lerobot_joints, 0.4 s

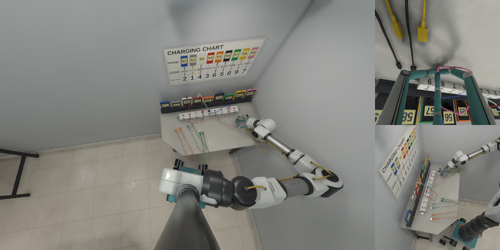R joints 71 76 -102 115 71 -30 -59, 556 -307 23, 41 40 -82, -30 91 29, 2, tips 0 -9 199, 7 7 199, -3 2 197. Torso joints 431. Base. Camera 37 0 1080, 35 8 -93, 20 -98 -1
{"j1.pos": 71.5, "j2.pos": 76.0, "j3.pos": -101.9, "j4.pos": 115.3, "j5.pos": 70.8, "j6.pos": -30.1, "j7.pos": -59.4, "grip.pos": 1, "thumb_x.pos": 0.0, "thumb_y.pos": -9.1, "thumb_z.pos": 198.7, "index_x.pos": 7.0, "index_y.pos": 6.8, "index_z.pos": 198.9, "middle_x.pos": -2.6, "middle_y.pos": 1.6, "middle_z.pos": 196.5, "t1.pos": 430.6, "forward.pos": 0.0, "left.pos": 0.0, "turn_left.pos": 0.0}

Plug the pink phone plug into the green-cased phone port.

{"j1.pos": 73.0, "j2.pos": 77.2, "j3.pos": -100.7, "j4.pos": 116.9, "j5.pos": 72.8, "j6.pos": -32.6, "j7.pos": -60.2, "grip.pos": 0, "thumb_x.pos": 0.0, "thumb_y.pos": -3.1, "thumb_z.pos": 196.8, "index_x.pos": 0.0, "index_y.pos": -0.2, "index_z.pos": 195.8, "middle_x.pos": -1.1, "middle_y.pos": -0.2, "middle_z.pos": 195.7, "t1.pos": 430.6, "forward.pos": 0.1, "left.pos": 0.1, "turn_left.pos": 0.0}
